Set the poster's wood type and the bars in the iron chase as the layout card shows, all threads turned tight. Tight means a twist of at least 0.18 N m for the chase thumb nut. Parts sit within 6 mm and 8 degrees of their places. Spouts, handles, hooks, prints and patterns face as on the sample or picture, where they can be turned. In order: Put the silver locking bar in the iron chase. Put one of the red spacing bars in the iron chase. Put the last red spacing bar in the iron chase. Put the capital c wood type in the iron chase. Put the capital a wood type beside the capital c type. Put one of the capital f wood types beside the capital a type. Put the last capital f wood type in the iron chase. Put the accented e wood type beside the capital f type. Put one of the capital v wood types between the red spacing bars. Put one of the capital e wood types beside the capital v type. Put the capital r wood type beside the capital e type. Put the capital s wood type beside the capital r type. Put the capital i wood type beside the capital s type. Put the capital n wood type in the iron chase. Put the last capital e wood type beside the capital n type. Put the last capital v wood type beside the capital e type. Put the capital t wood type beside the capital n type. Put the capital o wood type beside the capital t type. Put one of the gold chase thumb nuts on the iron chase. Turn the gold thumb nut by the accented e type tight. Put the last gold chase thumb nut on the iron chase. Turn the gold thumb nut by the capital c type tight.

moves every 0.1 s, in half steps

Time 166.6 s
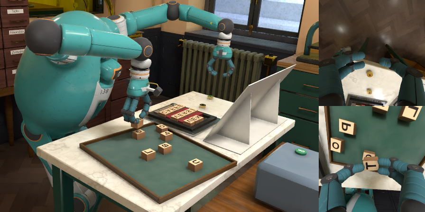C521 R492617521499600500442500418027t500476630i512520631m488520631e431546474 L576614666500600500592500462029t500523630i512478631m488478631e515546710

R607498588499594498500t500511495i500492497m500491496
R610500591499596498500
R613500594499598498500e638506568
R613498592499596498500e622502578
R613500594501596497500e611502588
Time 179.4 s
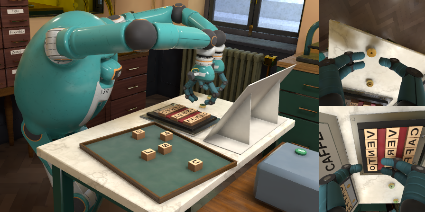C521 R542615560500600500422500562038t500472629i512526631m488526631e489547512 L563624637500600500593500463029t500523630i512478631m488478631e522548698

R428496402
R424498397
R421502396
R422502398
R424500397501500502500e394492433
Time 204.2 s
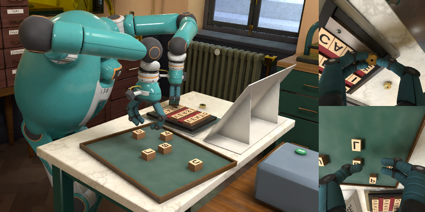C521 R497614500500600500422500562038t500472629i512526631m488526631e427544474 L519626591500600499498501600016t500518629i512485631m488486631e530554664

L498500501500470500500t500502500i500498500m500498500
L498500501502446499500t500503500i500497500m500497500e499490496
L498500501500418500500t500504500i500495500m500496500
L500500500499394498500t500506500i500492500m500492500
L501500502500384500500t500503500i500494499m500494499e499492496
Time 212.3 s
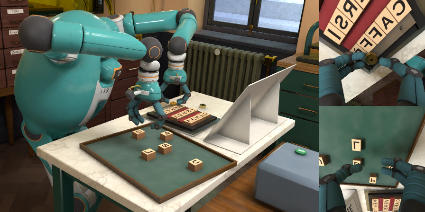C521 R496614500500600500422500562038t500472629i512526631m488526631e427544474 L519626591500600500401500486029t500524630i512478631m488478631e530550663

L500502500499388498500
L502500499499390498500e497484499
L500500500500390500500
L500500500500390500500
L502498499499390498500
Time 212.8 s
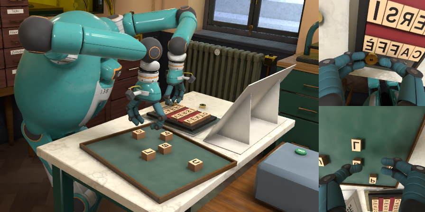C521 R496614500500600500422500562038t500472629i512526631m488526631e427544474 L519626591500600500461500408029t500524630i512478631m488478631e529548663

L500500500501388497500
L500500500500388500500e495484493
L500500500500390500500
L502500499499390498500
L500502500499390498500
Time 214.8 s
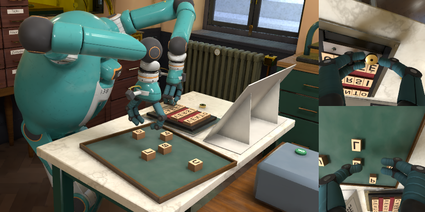C521 R496614500500600500422500562038t500472629i512526631m488526631e427544474 L519626591500600500545500589027t500522630i512479631m488479631e526536659

L500502500500506500500t500495500i500505500m500505500
L500500500500512500500t500502500i500506500m500506500
L500500500500530500500t500500498i500502498m500502498
L500502500500554500500t500495496i500505497m500505497
L501502502501582502500t500490494i500508495m500508495
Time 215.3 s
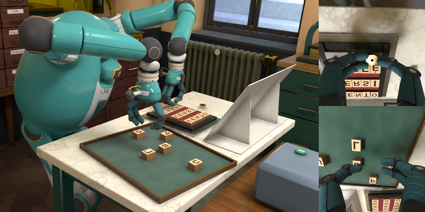C521 R496614500500600500422500562038t500472629i512526631m488526631e427544474 L519626591500600500571500571016t500519628i512485630m488486630e526537659

L501500502501606502500t500490495i500509495e504510505
L501500502500616500500t500489495i500510495m500510495
L500500500500620500500
L500500500501620502500
L500500500501618502500t500490495i500511495
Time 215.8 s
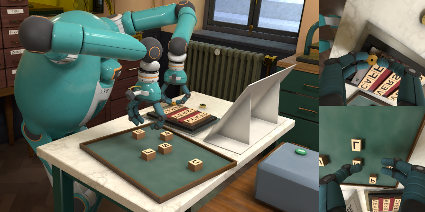C521 R497614500500600500422500562038t500472629i512526631m488526631e427544474 L519626591500600500596500471016t500518628i512485631m488486631e528542661

L500500500500618500500e504512505
L500500500500618500500
L500500500501618502500
L499502498501618502500e504512505
L499502498499620503500
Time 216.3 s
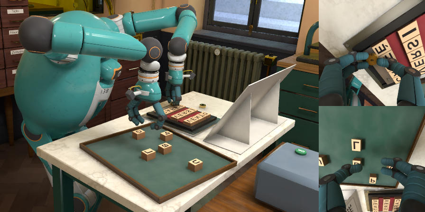C521 R497614500500600500422500562038t500472629i512526631m488526631e427544474 L519626591500600500517500401016t500518629i512485631m488486631e529545662

L499502498501620502500
L497502499500618500500e503510501
L497502499498620501500
L497500499501618502500
L497500499501618502500e501510497
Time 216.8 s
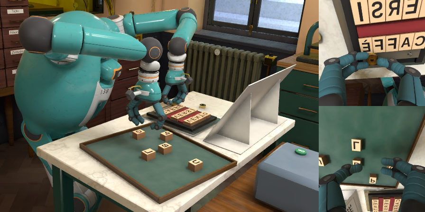C521 R497614500500600500422500562038t500472629i512526631m488526631e427545474 L519626591500600500420500440016t500518629i512485631m488486631e530549663

L497502499501620502500
L496502499501620502500
L496502501501618502500e501506504
L496502501501618502500
L496502501501620502500
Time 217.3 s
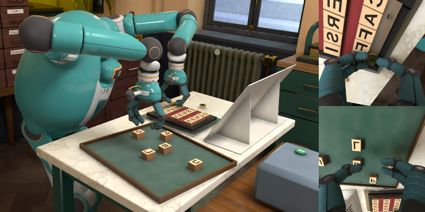C521 R497614500500600500422500562038t500472629i512526631m488526631e427544474 L519626591501600500411501545016t500518629i512485631m488486631e530551664

L496502501501620502500
L496502501501620502500e501504504
L496502501501616502500
L496502501501594502500
L499502503503568501500
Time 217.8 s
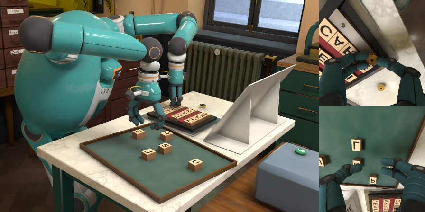C521 R497614500500600500422500562038t500472629i512526631m488526631e427544474 L519626591500600499488501599016t500518629i512485631m488486631e530553664

L497500503503538501500
L500500500500488500500
hold
hold
hold
hold
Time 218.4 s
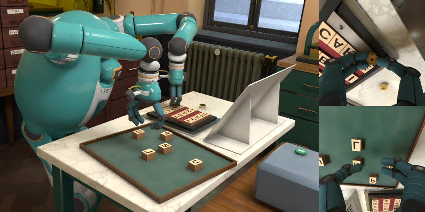C521 R496614500500600500422500562038t500472629i512526631m488526631e427544474 L520626591500600500488500599016t500518629i512485631m488486631e530554664

L496502501500508500500t500489495i500513492m500511493
L496504501500514500500t500487494i500514491m500513492
L496504501500518500500i500515491
L496504501500520500500
L496504501501520502500
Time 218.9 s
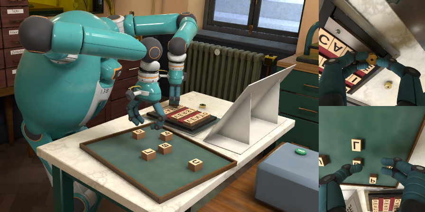C521 R497614500500600500422500562038t500472629i512526631m488526631e427544474 L520626591501600500500500600015t500518629i512485631m488486631e531554664

L496504501501520502500
hold
L496504501500506500500
hold
hold
L496500501500498500500t500493497i500508496m500507496
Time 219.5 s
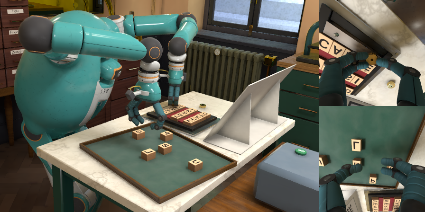C521 R497614500500600500422500562038t500472629i512526631m488526631e427544474 L520626591500600500508500600015t500518629i512485631m488486631e531555664

L496498501500492500500t500499500i500501500m500501500
L496498501500476500500t500502500i500499500m500498500
L496498501500456500500t500503500i500497500m500497500
L496500501500430500500t500505500i500495500m500496500e498488501
L498500501500414500500t500505500i500493499m500492499
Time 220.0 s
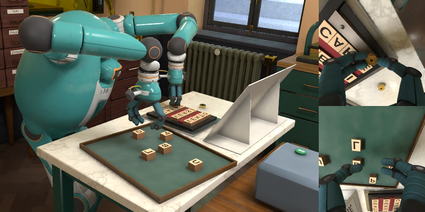C521 R496614500500600500422500562038t500472629i512526631m488526631e427544474 L519626591500600500483500599020t500520629i512483632m488484632e530553664

L500500500499422498500t500503500m500492499
L500502500499442498500m500495499
L499500498500470500500t500500501m500499500
L500500500500490500500
L500500500
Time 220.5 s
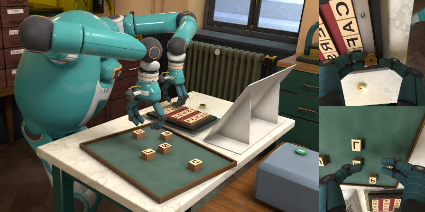C521 R496614500500600500422500562038t500472629i512526631m488526631e427544474 L519626591500600500436500577030t500524629i512477631m488477631e530553664

hold
Lt500495500i500504500m500504500
L500502500t500489500i500511500m500511500
L500506500500502500500t500495498i500504499m500504499
Lt500500499i500502500m500503500
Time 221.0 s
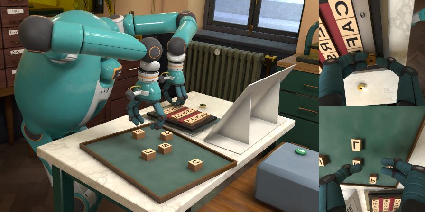C521 R496614500500600500422500562038t500472629i512526631m488526631e427544474 L519627591501600500437500577017t500517629i512484630m488482631e530553664

L500502500499502503500i500501499m500502499
Lt500494497i500508497m500508497
L500502500500502500500t500488493i500512494m500513494
Lt500492496i500508497m500509496
Lt500491495i500509496m500510495
Lt500488494i500511495m500513494
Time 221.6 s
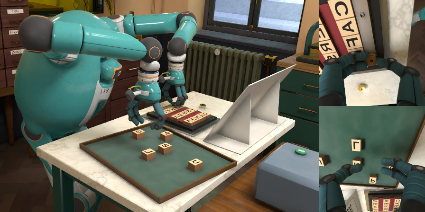C521 R496614500500600500422500562038t500472629i512526631m488526631e427544474 L519627591500600499437501578016t500517628i512485630m488484631e530553664

L498502501500508500500t500486492i500513494m500514493
L498502501500516500500t500484491i500514493m500516492
L498502501500518500500t500483489i500516491m500517490
L498502501501520502500
L498502501501520502500
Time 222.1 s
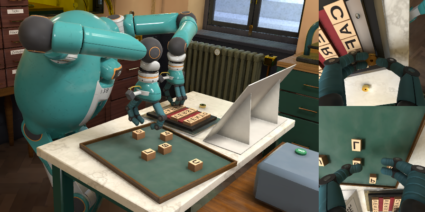C521 R496614500500600500422500562038t500472629i512526631m488526631e427544474 L519627591500600499447501585016t500517629i512485630m488484631e530553664

L498502501500520500500
L498502501500522500500
L498502501500520500500
L498502501500516500500
L498502501500512500500
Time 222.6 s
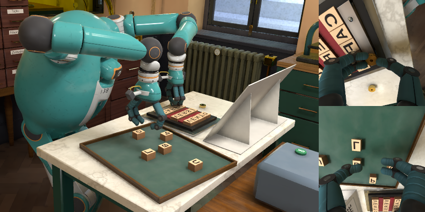C521 R497614500500600500422500562038t500472629i512526631m488526631e427544474 L519627591500600499461501592016t500517629i512485630m488484631e530554664

L498502501500510500500t500484490i500515492
L498502501500508500500
L498502501500508500500
L498502501500508500500
hold
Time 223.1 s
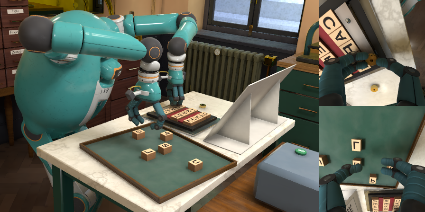C521 R497614500500600500422500562038t500472629i512526631m488526631e427544474 L519626591500600499466501594016t500517629i512485630m488484631e530554665

hold
L497502499503504501500t500488493i500512494m500513493
L497500499t500496498i500504498m500505498
L498500501500504500500t500501500i500499500m500499500
L498498501t500502500i500498500m500498500
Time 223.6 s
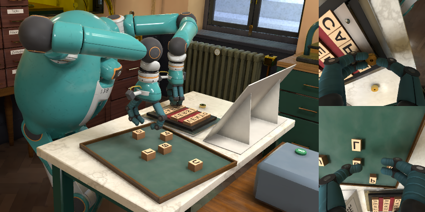C521 R497614500500600500422500562038t500472629i512526631m488526631e427544474 L519626591500600500467500594016t500518629i512485630m488484631e530554664

L497492499t500504500i500496500m500496500
L499484498500500500500t500505500i500495500m500495500
L503474501500494500500t500505500i500494500m500495499
L508468504500484500500e496474508
L513474506500464500500t500501501
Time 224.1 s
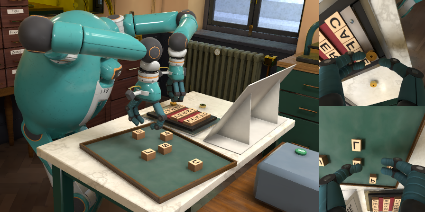C521 R497614500500600500422500562038t500472629i512526631m488526631e427544474 L519621591500600500462500593028t500524629i512479630m488478631e530551665

L520486510500442500500
L529496515500418500500
L536500519500400500500
L538500518499390498500e496488520
L539500520499388498500e495484517
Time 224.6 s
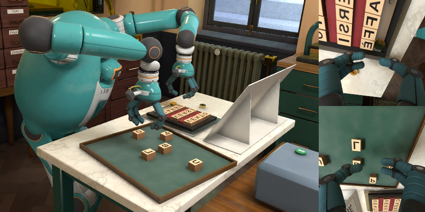C521 R497614500500600500422500562038t500472629i512526631m488526631e427544474 L528620595500600499408500538029t500524630i512478630m488477630e529548670

L539500520500388500500
L539500520500386500500
L539502520500384500500
L539500520500386500500e496488512
L539500520502386499500
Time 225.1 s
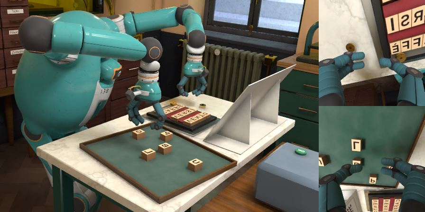C521 R497614500500600500422500562038t500472629i512526631m488526631e427544474 L538620601499600499422499438029t500524630i512478630m488477630e528546674

L539500520502386499500
L539504520499388498500
L538508518499390498500
L534514518502402499500e499498503
L528520514502420499500e499498498
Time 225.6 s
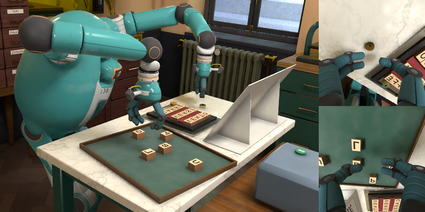C521 R496614500500600500422500562038t500472629i512526631m488526631e427544474 L548621606500600500511500401029t500524630i512478630m488477630e528545676

L520516508500444500500
L510512505500466500500
L506506504500484500500
L501502502
hold
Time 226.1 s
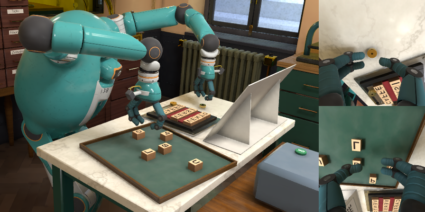C521 R496614500500600500422500562038t500472629i512526631m488526631e427544474 L551624607499600500540500408029t500524630i512478630m488477630e528546676

hold
L499516498
L499532498
L499540498
L500534500499500498500
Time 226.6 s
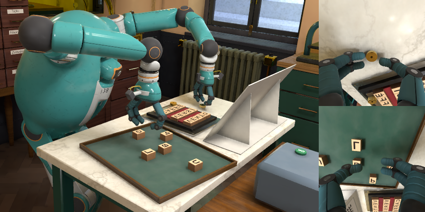C521 R497614500500600500422500562038t500472629i512526631m488526631e427544474 L551630607500600500540500408029t500524630i512478630m488477630e529549676

L500526500
L500516500
L500508500
hold
hold
Lt500495500i500504500m500504500
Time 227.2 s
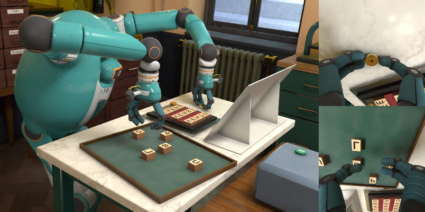C521 R496614500500600500422500562038t500472629i512526631m488526631e427544474 L551634607500600499540499408029t500523630i512478630m488477630e529551675

Lt500494500i500505500m500505500
hold
Lt500497500i500505500m500505500
Lt500501500i500502500m500505500
Lt500503500i500499500m500505500
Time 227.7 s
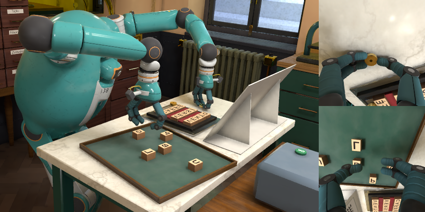C521 R496614500500600500422500562038t500472629i512526631m488526631e427544474 L551634607500600499540499408019t500519630i512483631m488483631e529551675

Lt500499498i500502499m500501499
Lt500494497i500504498m500501498
Lt500495498m500500499
L500492500t500497499i500502499
L500480500i500503499m500502499
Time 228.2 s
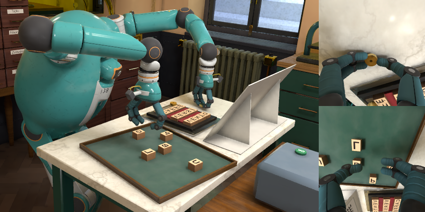C521 R497614500500600500422500562038t500472629i512526631m488526631e427544474 L551633607500600500540500408018t500518629i512483630m488483630e529551675

L499462498t500497499m500503499
L497450497500496500500t500496498i500504498
L486450490500482500500t500495498i500505498m500504499
L474458481500466500500
L457474468500444500500t500495498i500506498m500505498e496472476
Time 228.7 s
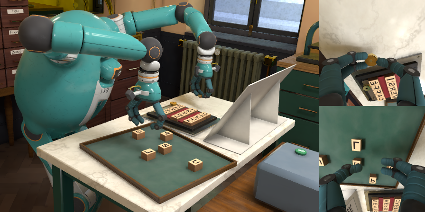C521 R497614500500600500422500562038t500472629i512526631m488526631e427544474 L547621604501600499556499417017t500518629i512484630m488484630e528544675

L440490455500424500500e495468461
L431498448502408499500t500494498e489450444
L425498443500400500500t500493497i500507497m500506497e486450435
Re498496501 L423500444500398500500e485462438
L423500442500396500500e484470436
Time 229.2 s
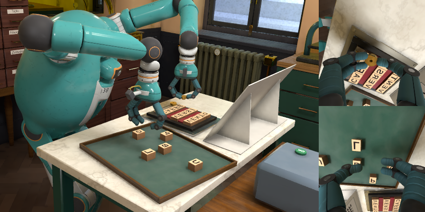C521 R496615500500600500422500562038t500472629i512526631m488526631e427543474 L527620590500600500599500490017t500517629i512484631m488484630e525533661

L421504443500394500500e480472431
L422500440498394501500e473468429
L428508447498404501500
L441514457500420500500
L457510468500442500500
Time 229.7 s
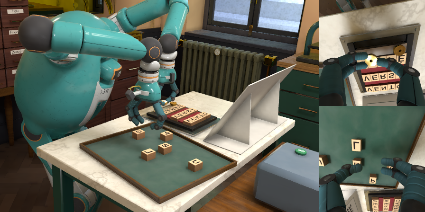C521 R496614500500600500422500562038t500472629i512526631m488526631e427544474 L508622576500600500573500568017t500517629i512484631m488484630e518526642

L474508481500464500500
L489504491500482500500
L497500497498494501500
hold
L500500500
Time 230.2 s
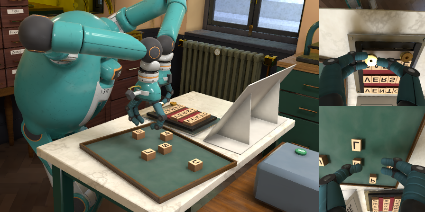C521 R497614500500600500422500562038t500472629i512526631m488526631e427544474 L506623574500600500564500577017t500517629i512484631m488484630e516526638

hold
L500504500
L502508499
L502512499
L500510500
L501508502t500494498i500508496
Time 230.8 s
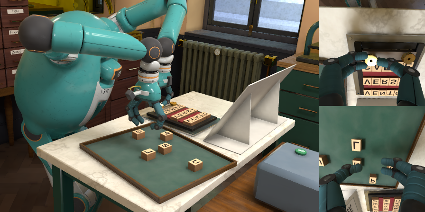C521 R497614500500600500422500562038t500472629i512526631m488526631e427544474 L506625574500600500565500576017t500517629i512484631m488484630e516527638

L501506502
L500506500
L500508500
hold
L500504500
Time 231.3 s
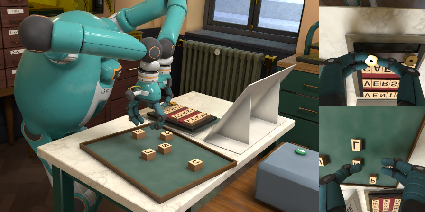C521 R496614500500600500422500562038t500472629i512526631m488526631e427544474 L506627574500600499565501576017t500518630i512485630m488484630e517527637

hold
hold
L502502499502524499500t500492496m500506497
L502502499502552499500m500507497
L502502499500580500500i500508496
L502502499500604500500
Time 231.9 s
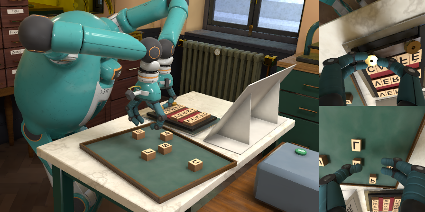C521 R496614500500600500422500562038t500472629i512526631m488526631e427544474 L506627574500600500591500541017t500518630i512484630m488484630e518530638

L500502500500616500500
L499502498502618499500e515526506
L499502498502618499500
L499502498500618500500e510522505
L499502498501618502500
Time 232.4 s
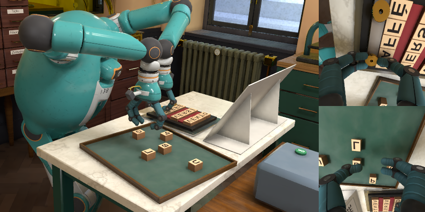C521 R496614500500600500422500562038t500472629i512526631m488526631e427544474 L506627574500600500579500438017t500518630i512484630m488484630e522537641

L499502498500618500500
L497502499500616500500e508520504
L497502499500614500500
L497502499501616502500
L497502499501618502500e506514504
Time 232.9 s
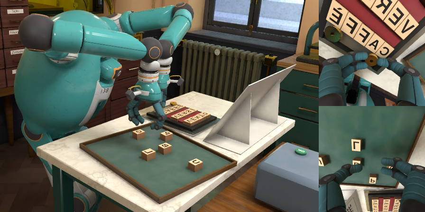C521 R497614500500600500422500562038t500472629i512526631m488526631e427543474 L506627574500600500483500402017t500518630i512484630m488484630e525543642

L498502501501618502500
L498502501500618500500
L498502501499616503500
L498502501499616503500
L498502501501616502500e503510503
